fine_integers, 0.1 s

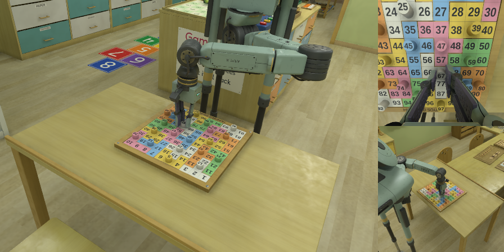R 569 -89 35, 0 0 -100, -20 -98 0, 19. Base. Camera 1390 178 603, -79 -24 -56, -34 94 8
56876,-8946,3518,31263,-3080,-21,1880,0,0,0

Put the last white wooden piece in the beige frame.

56876,-8946,3418,31265,-3078,-19,4000,2,7,0
